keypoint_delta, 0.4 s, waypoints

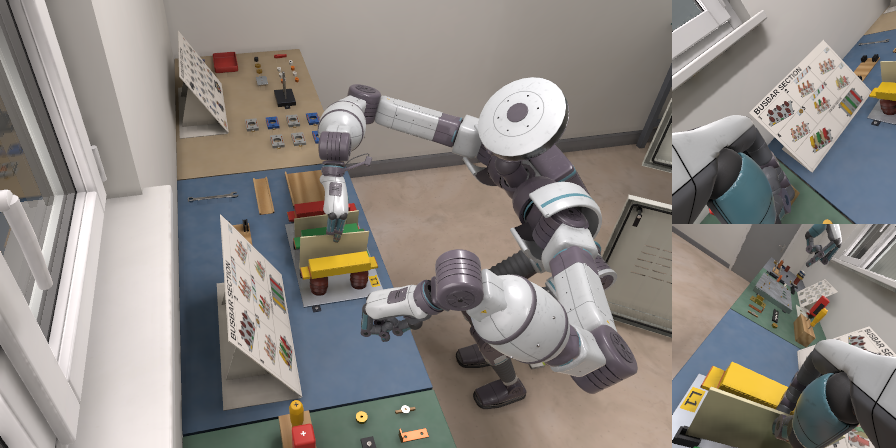R 16 1107 1205, -7 99 -10, -2 -11 -99, 0, tips 22 49 152, 26 66 154, 9 56 79. L 119 957 734, 0 100 0, 98 0 -22, 0, tips 30 -55 100, 26 -59 154, 8 -55 93. Base. Camera 1262, 1 66 75, 100 -2 0

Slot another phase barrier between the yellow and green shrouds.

R505505501499501504499500495t506526489i504475488m500500500 L501500500t501500500i500500500m500500500 B500500500
